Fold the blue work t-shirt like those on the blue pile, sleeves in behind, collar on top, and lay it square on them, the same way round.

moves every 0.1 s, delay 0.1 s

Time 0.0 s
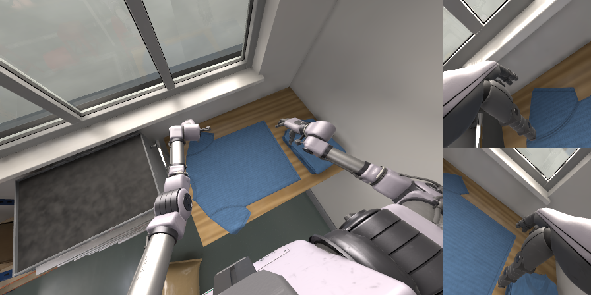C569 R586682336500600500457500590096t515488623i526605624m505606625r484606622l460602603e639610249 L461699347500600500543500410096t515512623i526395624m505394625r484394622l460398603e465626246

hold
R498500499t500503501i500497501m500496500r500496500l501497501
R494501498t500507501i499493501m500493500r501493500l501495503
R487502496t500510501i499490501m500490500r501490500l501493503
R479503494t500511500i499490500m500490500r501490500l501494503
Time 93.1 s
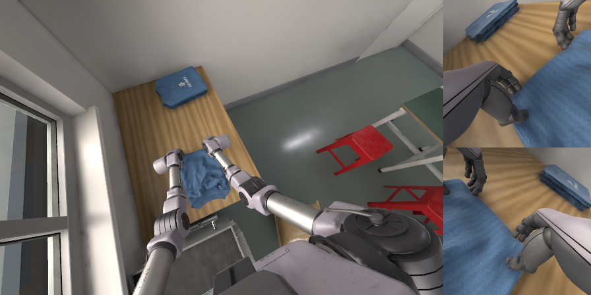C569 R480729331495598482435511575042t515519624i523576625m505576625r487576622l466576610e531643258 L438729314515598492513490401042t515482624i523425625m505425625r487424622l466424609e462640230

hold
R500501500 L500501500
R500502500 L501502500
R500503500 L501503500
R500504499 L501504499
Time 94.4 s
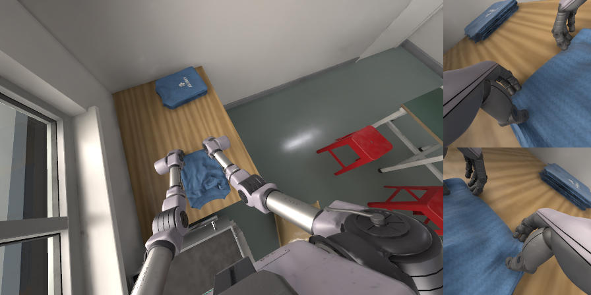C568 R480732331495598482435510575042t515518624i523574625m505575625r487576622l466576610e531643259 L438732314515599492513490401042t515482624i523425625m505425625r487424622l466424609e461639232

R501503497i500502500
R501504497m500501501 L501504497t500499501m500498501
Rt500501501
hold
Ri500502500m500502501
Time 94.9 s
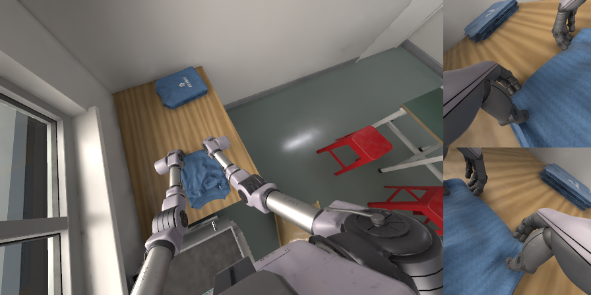C568 R480732331495598483435510575042t515517625i523574625m505574625r487576622l466576610e531643259 L438732315515599492513490401042t515482625i523425625m505425625r487424622l466424609e461639232

Ri500503501 Lm500498501
hold
Rt500504499i500501500m500500501r500498500l500501500 Lt500496499m500500501r500502500l500502500
Rt500507499i500496500m500496500r500495500l501497500 Lt500493499i500504500m500504500r500505500l501506500
Ri500495500r500494500 Lm500505500
R502503497m500496500r500494500 Li500504500m500505500r500505500l501505500
Rt500505500i500495500m500496501r501494500l501497500 Lt500495500i500504500m500504500r500505500l501505500
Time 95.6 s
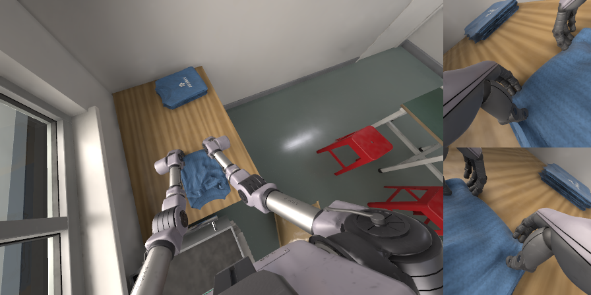C568 R480732331495598482435510575037t515521625i523573625m505572625r487571622l466574610e530643259 L438732315515599492513490401036t515479625i523427625m505428625r487428622l467429609e461639232

R501503497i499495500m500496501r501494500l501497500 Li500504500m500504500r500505500l501505500
R501504497t500505500i499494500m500495500r501494500l501497500 L502504497t500495500i500504500m500504500r500505500l501504500
Rt500507500i499494500m500495500r501494499l501496499 Lt500494499i500505500m500504500r500505500l501504500
Rt500503500i499494500m500495500r501494499l501495499 Lt500498499m500504500r500506500l501504500
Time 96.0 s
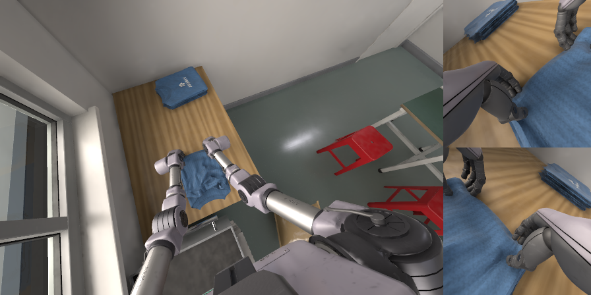C568 R480732331495598482435510575031t515522625i522568626m505567625r488565622l467570610e531643259 L439732315515599492513490401031t515477625i522431625m505432625r488434622l468435609e460639232

Rt500502499i499493499m500495500r501494500l501495500 Li500505500m500504500r501506500l501504500
Ri499492499m500494500l501496500 Li500505500m500504500r501506500l501504500
Ri499493499m500494500r500495500l501496500 Lt500499500i499505500m500504500r501506499l501504500
Ri499494500m500494500r501494499l501495500 Li499506500m500505500r501507499l501504500
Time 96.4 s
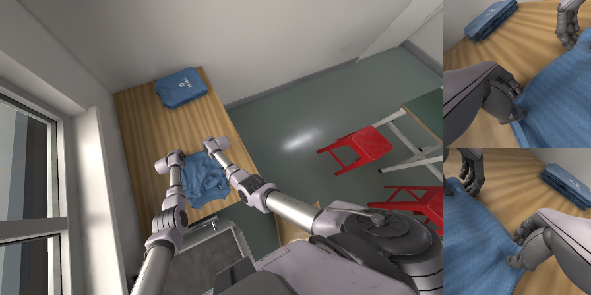C568 R480732331495598482435510575026t515521625i522562626m505561626r488558622l468564609e530642260 L439732315515599492513490401027t515478624i522436626m505436625r488440622l469440609e461639232

Ri499494500m500494500r501494499 L501504496i499506499m500505500r501506499l501504500
Ri499493500m500494500r501494500l501496500 Li499507499m500505500r501506500l501504500
Ri499492499m500493499r500495500l501495500 Li499507500m500505500r500506500l501504500
Ri499491499m500493499r500494500l501495500 Lm500505500r501506500l501505500
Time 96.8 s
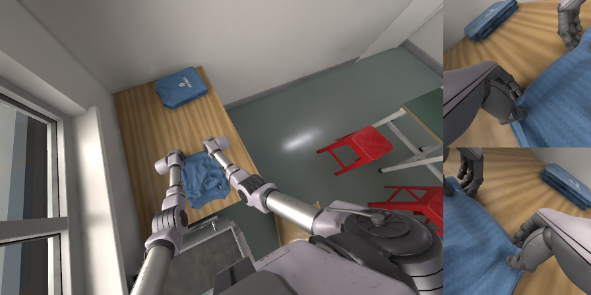C568 R480732331495598482435510575021t515521625i521557627m505555626r489552622l469559609e530642260 L439732315515599492513490401022t516479625i522441626m505442625r489446622l470445609e460639232

Ri499491498m500493499l501495500 L501505495t499498500i499507500m500505500r500506499l501505500
R502505496t501518497i499491497m500495498l501494500 Li499508499m500506500l501504500
Rt502533491i499484493m500492495l501494500 Li499508498m500506500
Rt504545482i498479489m500489493r500499499 L501505494m500507499
